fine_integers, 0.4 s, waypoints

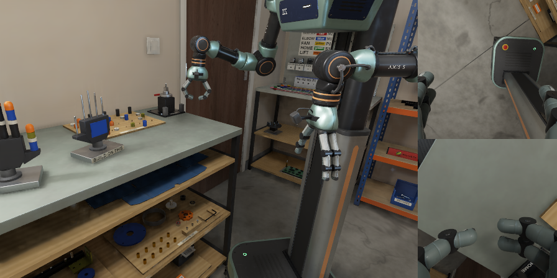R 380 -323 981, 5 0 -100, 99 -15 5, 22, tips 0 -20 130, 12 19 130, -12 19 130. L 149 261 952, 0 0 -100, 0 -100 0, 126, tips 0 75 145, 12 -74 147, -12 -74 147. Base. Camera 527 793 1226, -18 -92 -36, -98 17 4
38042,-32275,98138,23529,20213,589,2173,0,-1991,12954,1151,1892,13006,-1152,1892,13006,14913,26135,95198,-31413,5,18,12610,0,7514,14545,1151,-7406,14654,-1152,-7406,14654,0,0,0

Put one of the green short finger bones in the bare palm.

38052,-32254,98139,23370,20362,678,2201,0,-2013,12914,1151,1929,13068,-1152,1929,13068,15006,26180,95178,-31440,8,37,12610,0,7515,14544,1152,-7410,14652,-1151,-7410,14652,1310,-1631,1921
